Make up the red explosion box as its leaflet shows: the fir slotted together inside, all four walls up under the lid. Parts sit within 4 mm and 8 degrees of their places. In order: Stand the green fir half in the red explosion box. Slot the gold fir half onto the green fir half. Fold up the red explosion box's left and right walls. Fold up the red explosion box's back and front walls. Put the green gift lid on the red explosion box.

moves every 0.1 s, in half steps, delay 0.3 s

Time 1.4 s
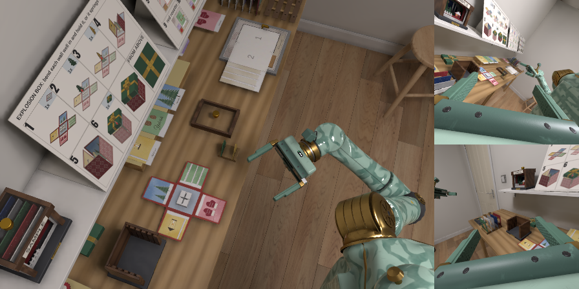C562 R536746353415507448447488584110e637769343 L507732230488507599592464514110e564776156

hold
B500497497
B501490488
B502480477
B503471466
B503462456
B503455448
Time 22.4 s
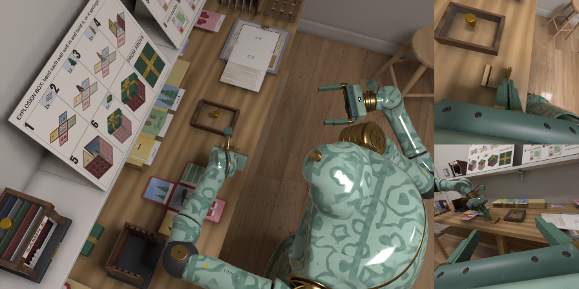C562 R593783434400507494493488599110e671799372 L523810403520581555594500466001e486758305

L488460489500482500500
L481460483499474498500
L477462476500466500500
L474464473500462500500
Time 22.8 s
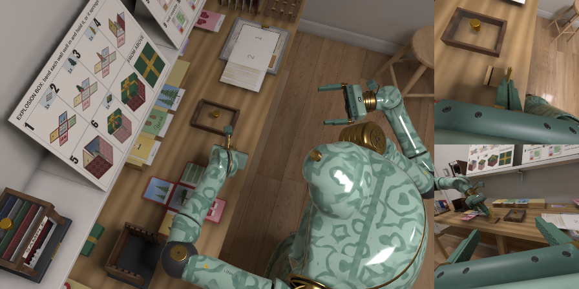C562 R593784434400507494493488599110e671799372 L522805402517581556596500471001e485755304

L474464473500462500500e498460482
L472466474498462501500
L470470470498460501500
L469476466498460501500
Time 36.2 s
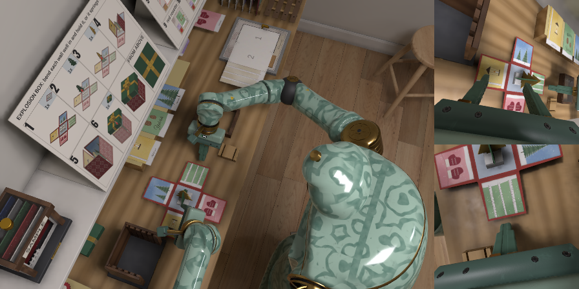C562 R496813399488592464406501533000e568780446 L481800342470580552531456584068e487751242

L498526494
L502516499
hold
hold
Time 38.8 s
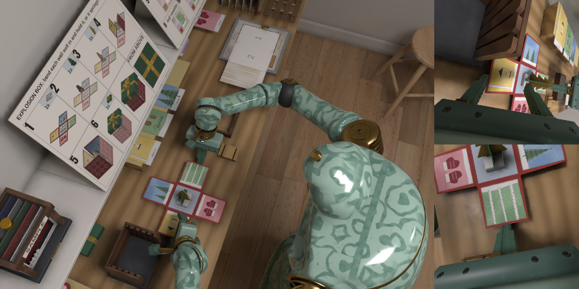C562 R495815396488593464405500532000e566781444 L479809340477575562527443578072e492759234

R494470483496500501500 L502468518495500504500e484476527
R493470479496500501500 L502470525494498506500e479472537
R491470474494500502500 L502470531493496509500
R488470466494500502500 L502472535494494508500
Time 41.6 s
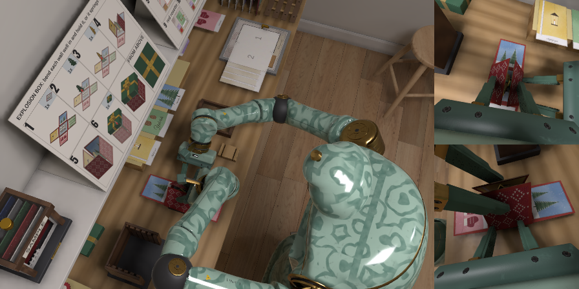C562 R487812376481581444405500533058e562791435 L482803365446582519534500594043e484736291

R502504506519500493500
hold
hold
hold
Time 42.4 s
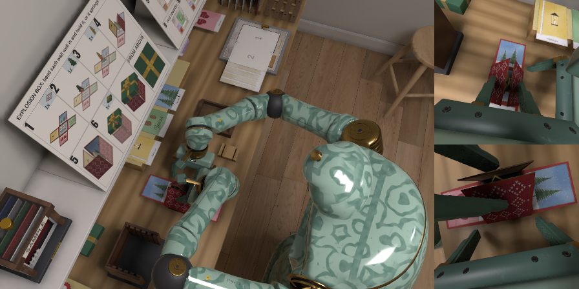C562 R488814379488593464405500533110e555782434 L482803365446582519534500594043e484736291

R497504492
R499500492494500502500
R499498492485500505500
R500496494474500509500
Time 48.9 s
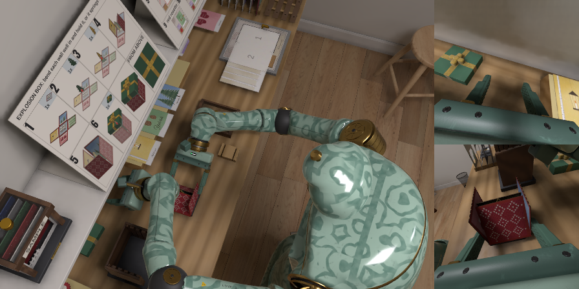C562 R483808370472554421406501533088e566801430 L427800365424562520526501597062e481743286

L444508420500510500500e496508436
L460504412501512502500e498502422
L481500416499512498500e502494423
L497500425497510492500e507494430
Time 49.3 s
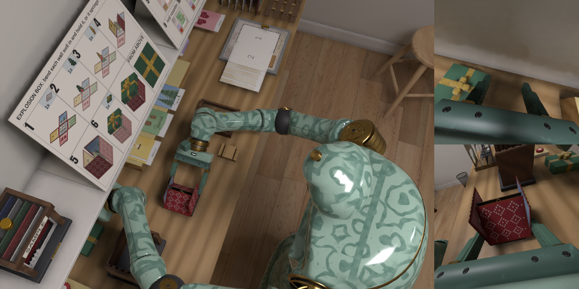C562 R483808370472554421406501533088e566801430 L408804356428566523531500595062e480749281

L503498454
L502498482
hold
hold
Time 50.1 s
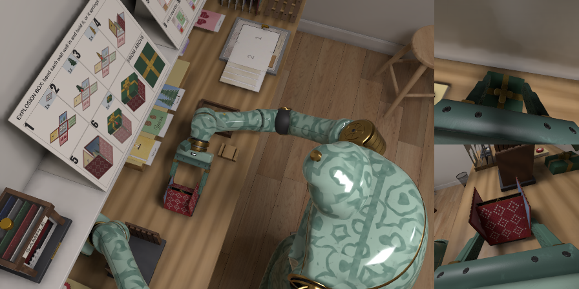C562 R483808370472554421406501533088e565801430 L403805336432568529540500592062e481748263

L509524497493502486500
L506518498497500491500
L504508499498500494500
hold
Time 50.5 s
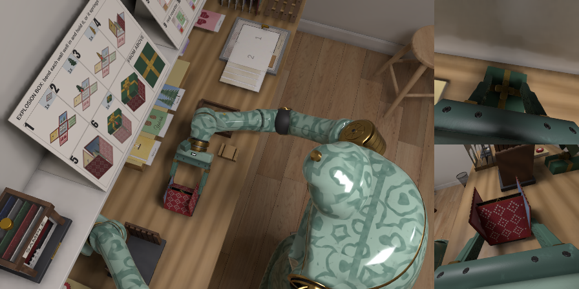C562 R483808370472554421406501533088e565801430 L404809336439574527541500591057e480749265

hold
L500498500500500500475
hold
hold
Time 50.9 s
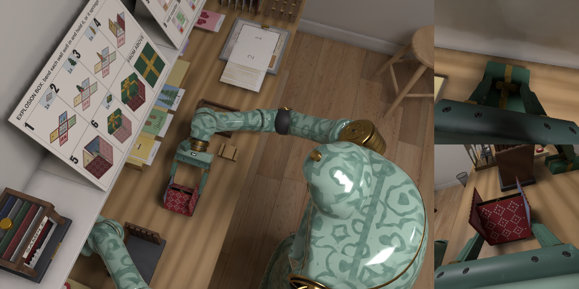C562 R483808370472554421406501533088e565801430 L405811336443578526541500591057e480750266

hold
hold
L501500497501500502492
hold
hold
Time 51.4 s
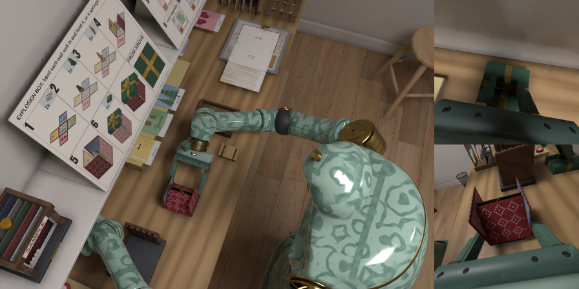C562 R483808370472554421406501533088e565801430 L405811336443578526541500591039e480750267

hold
L499488503502500506500
L498476507504500511500
L499476522505494513500
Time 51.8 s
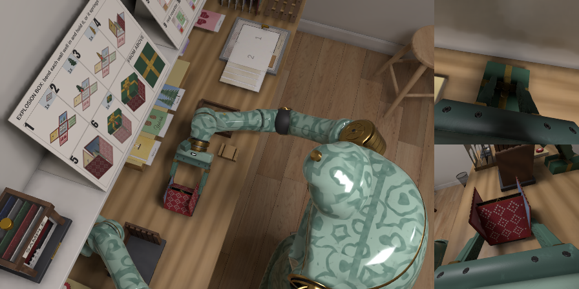C562 R483808370472554421406501533088e566801430 L405811335442578526541500591039e480750266

L504484541505486513500
L510490558503486509500
L520494567501488504500
L528498573500490500500e501494570
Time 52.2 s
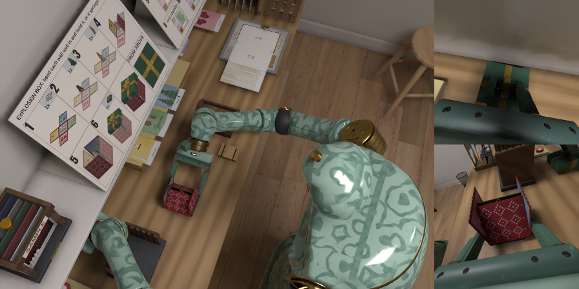C562 R483808370472555421406501533088e565801430 L405808339436572526538501592039e480749266

L535498575500494500500e503492569
L547492566501496502500
L565484558501496504500
L581478543503496508500
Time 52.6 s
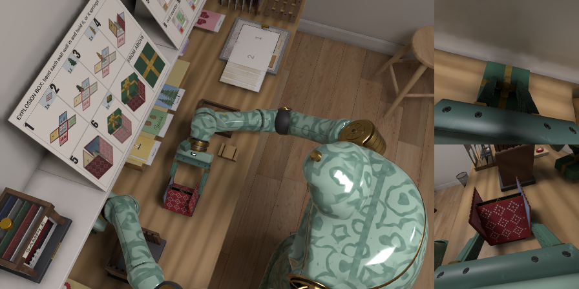C562 R483808370472554421406501533088e565801430 L409807353432570521530501595039e480748278

L590476532503498509500
L595470522505498513500
L594464513503500514500
L588454509e512450509
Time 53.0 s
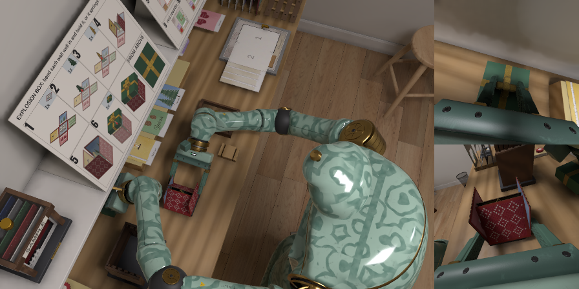C562 R483808370472554421406501533088e565801430 L424804364429567520528500596039e481745286

L579444508e515442507
L566434506497502491500
L555430506493504481500
L556432503492504477500
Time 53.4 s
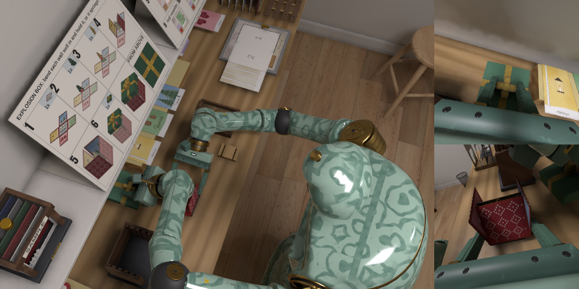C562 R483808370472554421406501533088e565801430 L443795367424561522528500596039e483736287

L562444501494504477500
L568466495495504480500
L573484491495504485500
L574500488497502491500
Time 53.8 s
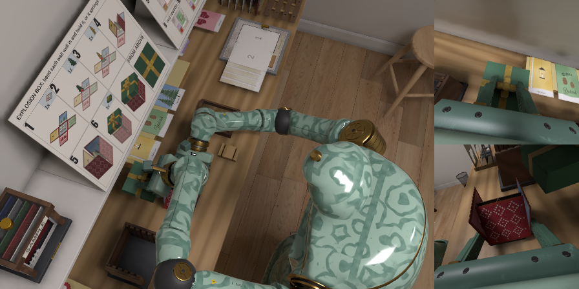C562 R483808370472554421406501533088e565801430 L455782368432570521530501595039e486725287

L574510488497502492500
L564516488
L552518490499502498500
L534516494
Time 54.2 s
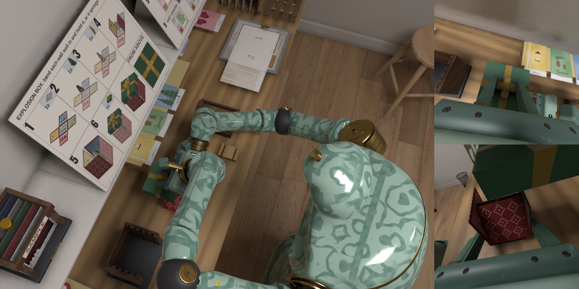C562 R483808370472554421406501533088e565801430 L470779366439577520532500595039e488720286

L518516498
hold
hold
hold
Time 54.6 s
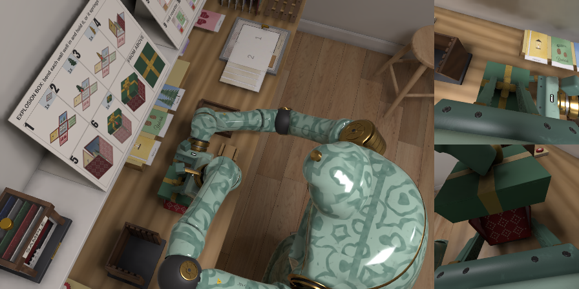C562 R483808370472554421406501533088e565801430 L480783365440577521533500594039e489720288

hold
L502504499
L500512500
L500520500
L499526498
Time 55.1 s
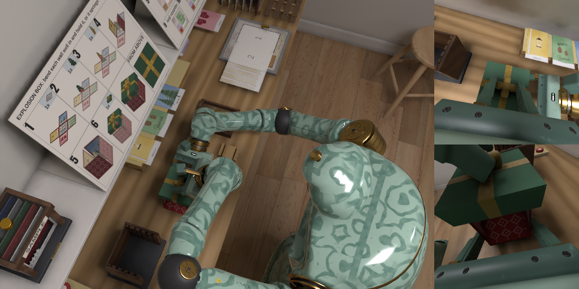C562 R483808370472554421406501533088e565801430 L480784365440578521533500594039e488720288

L501526497
R502498499500500500516 L502520499
L502512499e502500506
R502498499500500500522
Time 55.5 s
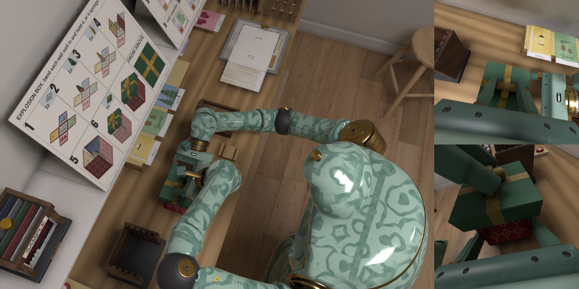C562 R483808370472554421406501533088e565801430 L480789365440578521533500594039e488722289

L502500499
hold
R501498504 L500500500
R503494508
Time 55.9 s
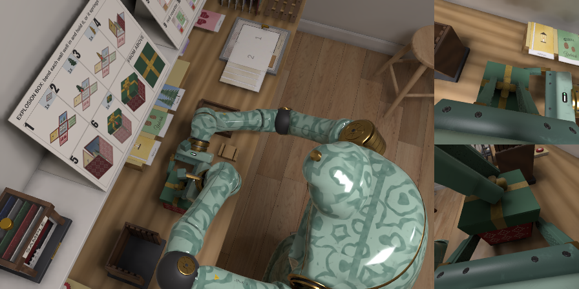C562 R483808370473554421406501533110e566801430 L480791365440578521533500594039e487723290

R506484517 L502502499
R512474528 L502506499
R515468537 L502508499
R513466538 L500506500
R509476525
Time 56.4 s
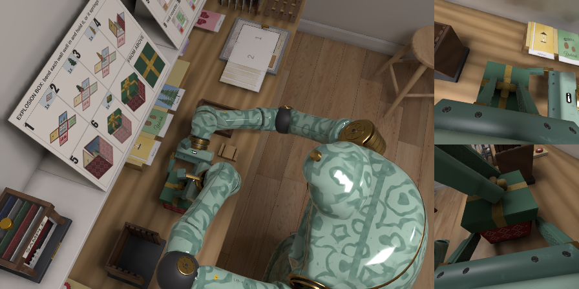C562 R484807372473554421406501533110e566800431 L480791365440578521533500594039e487723290

L500506500
hold
hold
L500500500
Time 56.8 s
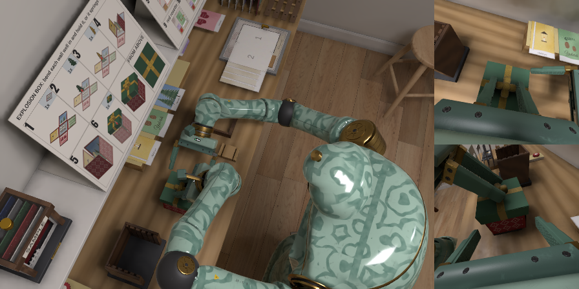C562 R486801379472554421406501534110e568797436 L480792365440578521533500594039e487724290

hold
hold
hold
R503494501 L500500500500500500515
R504488505 L502498499500500500516
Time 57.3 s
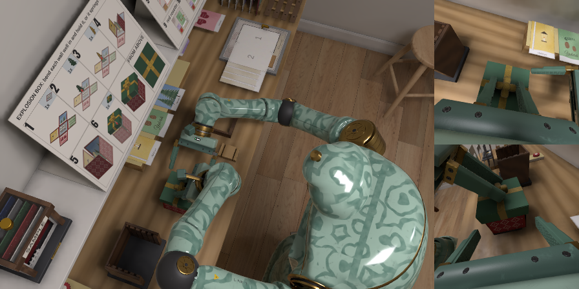C562 R486801379472554421406501533110e568797436 L480792365440578521533500594039e487724290

R504480511 L506494498
R506472517 L511486496500500500505
R508462523 L521470493
R511456524 L528452490500500500504
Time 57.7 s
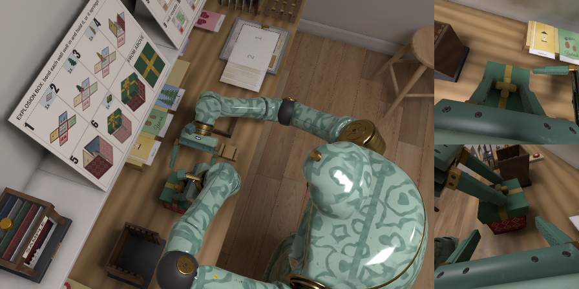C562 R487799380473554421406501533110e568796436 L480792365440578521533500594055e487724290

R511454526 L536440487
R509454526 L540432486500500500505
R508460523 L540432486
R509466518 L538436487
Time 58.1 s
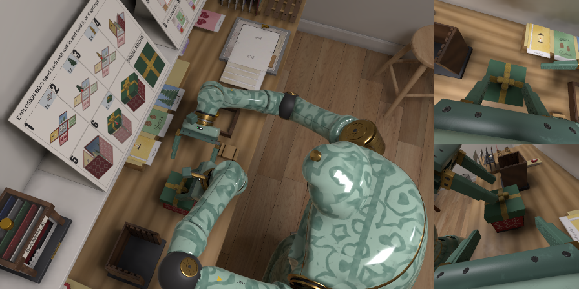C562 R488791385472554421406501533110e568792439 L484784363440578521533500594064e489720289

R505476513 L528452490
R503484508 L519468493
L509484497
hold
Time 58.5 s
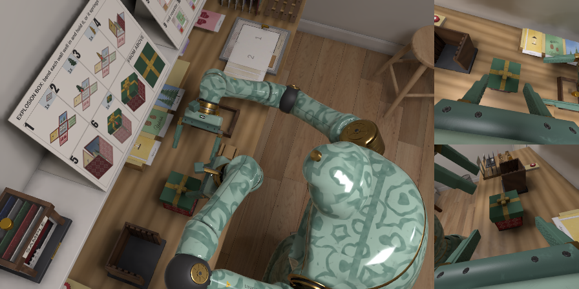C562 R490783390472554421406501533110e569787443 L492771360440577521533500594069e493711286

R502498499
hold
hold
hold
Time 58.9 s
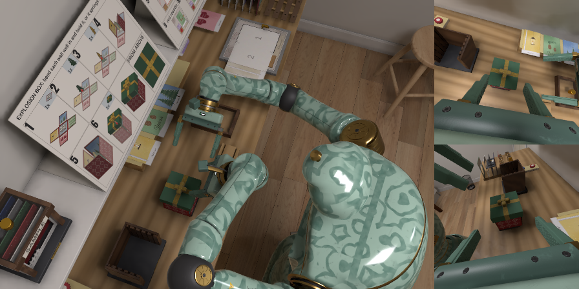C562 R490782390473554421406501533110e568786443 L494768360440578520533500594069e495709285

hold
hold
hold
hold
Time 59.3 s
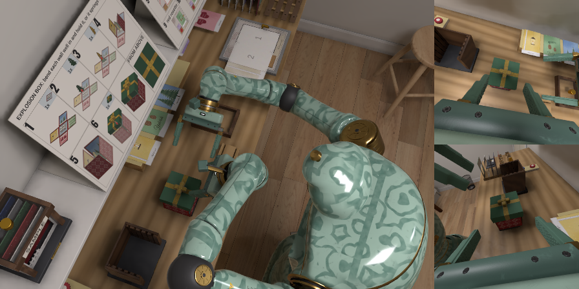C562 R490782390473554421406501533110e569786443 L494768360440578520533500594069e495709285

hold
hold
hold
hold
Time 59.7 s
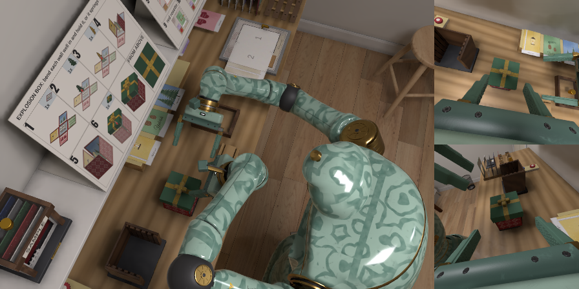C562 R490782390473554421406501533110e569786443 L494768360440578520533500594069e495709285

done
